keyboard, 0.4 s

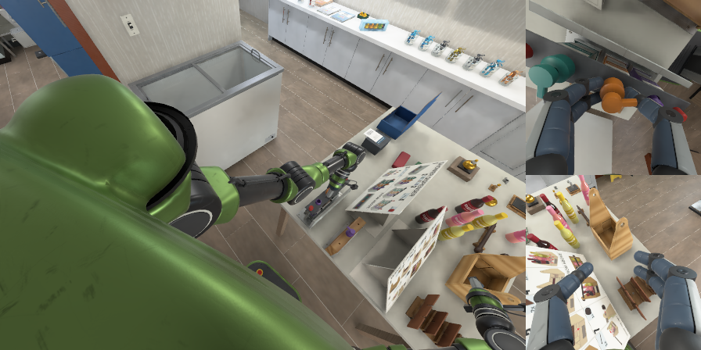R 687 702 -24, 75 65 13, 16 0 -99, 57, tips 0 -38 146, 12 37 146, -12 36 146. L 318 835 406, 0 100 1, -53 1 -85, 26, tips 0 22 144, 12 -22 146, -12 -20 146. Base. Camera 1008, 0 86 51, 100 0 0

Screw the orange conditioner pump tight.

L> d1 q5 z15 thumb 0 10 1 index 0 -6 0 middle 0 -8 1
